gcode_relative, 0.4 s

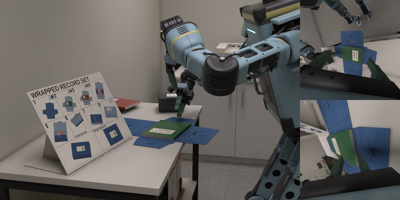R 415 -191 56, 27 70 -66, -24 -61 -75, 40. L 396 105 275, -19 -43 -88, 56 69 -46, 110. Base. Camera 423 1621 564, 6 -97 -24, -100 -6 -1

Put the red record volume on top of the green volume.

T1 G91 G1 X-0.4 Y-1.5 Z1.7
